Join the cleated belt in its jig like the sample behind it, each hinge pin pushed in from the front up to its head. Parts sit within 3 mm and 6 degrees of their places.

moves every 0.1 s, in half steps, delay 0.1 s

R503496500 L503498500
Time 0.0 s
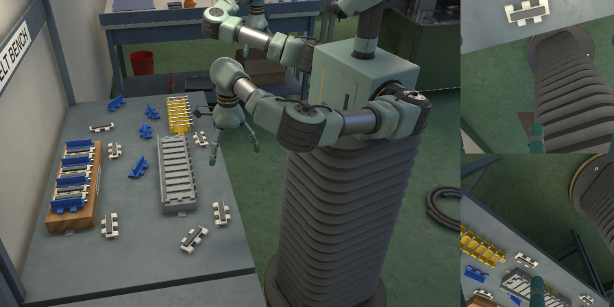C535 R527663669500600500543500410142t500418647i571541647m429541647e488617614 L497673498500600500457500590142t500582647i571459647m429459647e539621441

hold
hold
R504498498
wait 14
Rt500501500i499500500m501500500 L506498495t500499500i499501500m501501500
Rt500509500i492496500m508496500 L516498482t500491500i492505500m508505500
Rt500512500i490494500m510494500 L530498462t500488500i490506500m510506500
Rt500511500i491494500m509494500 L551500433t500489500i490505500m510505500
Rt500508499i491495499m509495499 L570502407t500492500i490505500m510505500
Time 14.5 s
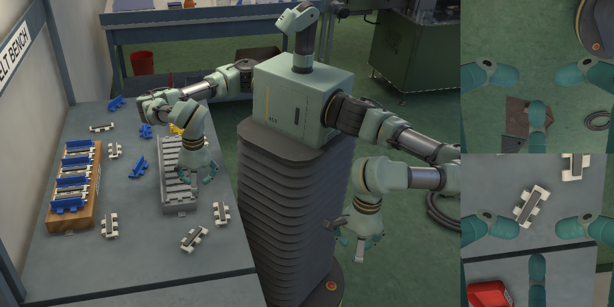C535 R474693477500600500587500450038t500473632i523513632m477513632e439657533 L574695417500600500428500569037t500527633i523487632m477486632e642648433

hold
hold
R497512498
R496528492e502508497
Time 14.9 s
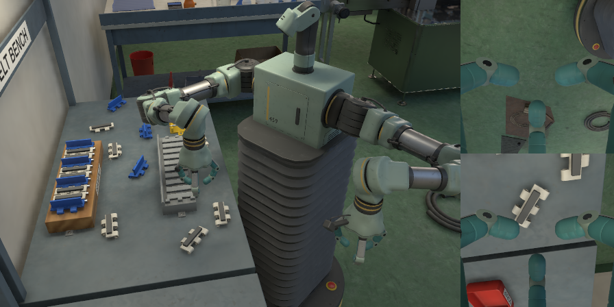C535 R474693477500600500587500450038t500473632i523513632m477513632e439657533 L574695417500600500428500569037t500527633i523487632m477486632e642648433

R495554484e504514495
R492576474e504530498
R489598467
R485610462
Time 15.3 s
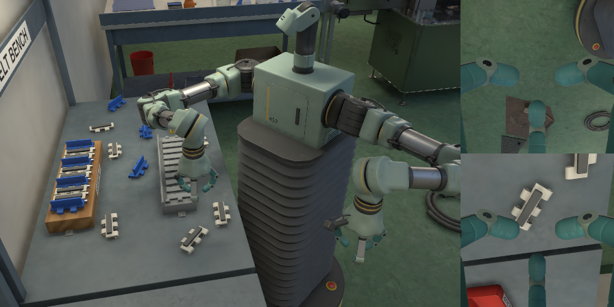C535 R473703473500600501587500450038t500473632i523513632m477513632e440661532 L575695417500600500428500569037t500527633i523487632m477486632e642647433

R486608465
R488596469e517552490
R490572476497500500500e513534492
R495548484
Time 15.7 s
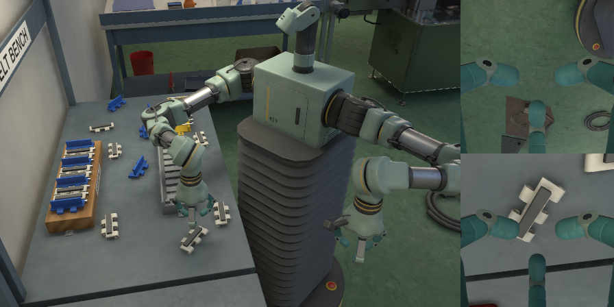C535 R471720467500600501587500450038t500473632i523513632m477513632e443671530 L574695417500600500428500569037t500527633i523487632m477486632e642647433

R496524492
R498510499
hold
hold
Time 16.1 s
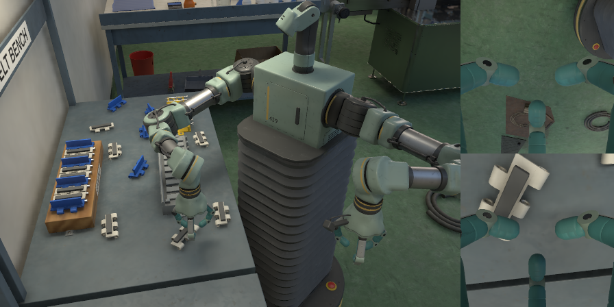C535 R470725465500600500587500450038t500473632i523513632m477513632e443672530 L574695417500600500428500569037t500527633i523487632m477486632e642647433

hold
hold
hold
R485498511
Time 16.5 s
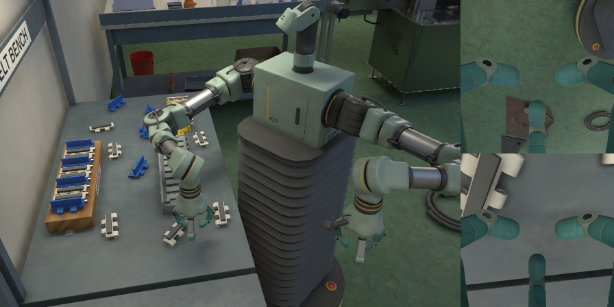C535 R470725465500600500587500450038t500473632i523513632m477513632e443672530 L574695417500600500428500569037t500527633i523487632m477486632e642647433

R468498521
R446496533
R436496540
R439496537
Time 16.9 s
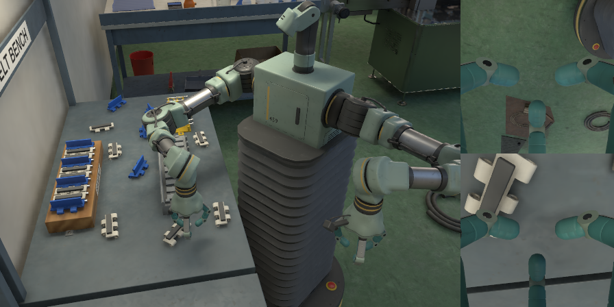C535 R465725468500600500587500450038t500473632i523513632m477513632e439672535 L574695417500600500428500569037t500527633i523487632m477486632e642647433

R450498531
R470498518
hold
hold
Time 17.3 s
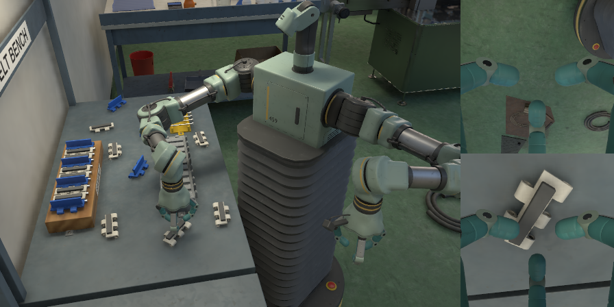C535 R457725472500600500587500450038t500473632i523513632m477513632e437671540 L574695417500600500428500569037t500527633i523487632m477486632e642647433

hold
hold
R500508503t500503500i497499500m503499500
R500520503t500504499i495497498m505497498
R500532503500502500500t500502500i498499500m502499500
